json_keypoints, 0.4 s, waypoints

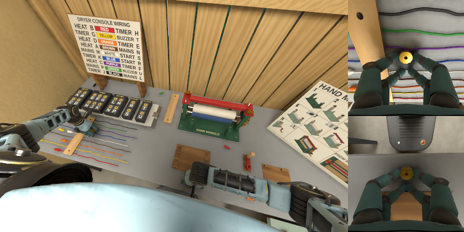R 225 -50 815, 0 0 -100, 0 100 0, 21, tips 19 -17 131, 19 20 131, -19 6 130, -19 -5 130. L 344 596 816, -1 0 -100, 1 -100 0, 25, tips 18 20 131, 19 -21 131, -19 -9 131, -19 12 131. Base. Camera 119 18 1549, 53 13 -84, 24 -97 0
{"right": {"points": [225.2, -50.6, 935.2, 225.4, -70.7, 815.2, 225.4, -30.1, 815.2], "thumb": [18.6, -17.2, 130.6], "index": [18.6, 19.7, 130.8], "middle": [-18.6, 6.4, 130.4], "ring": [-18.6, -4.9, 130.3]}, "left": {"points": [344.5, 596.5, 935.9, 343.8, 574.0, 816.0, 343.6, 618.8, 815.9], "thumb": [18.2, 20.1, 131.1], "index": [18.6, -21.0, 131.0], "middle": [-18.6, -8.6, 131.1], "ring": [-18.6, 12.2, 131.2]}, "base": [0.0, 0.0, 0.000]}

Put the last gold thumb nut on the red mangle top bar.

{"right": {"points": [225.3, -50.7, 935.3, 225.3, -63.4, 815.3, 225.4, -37.4, 815.4], "thumb": [18.6, -8.9, 127.9], "index": [18.6, 6.6, 126.8], "middle": [-18.6, -5.6, 125.1], "ring": [-18.6, 6.8, 124.8]}, "left": {"points": [343.4, 596.2, 935.9, 343.7, 582.9, 815.9, 343.8, 609.9, 815.9], "thumb": [18.2, 16.3, 131.0], "index": [18.6, -16.0, 131.0], "middle": [-18.6, -3.9, 130.6], "ring": [-18.6, 4.2, 130.3]}, "base": [0.2, 0.0, 0.000]}
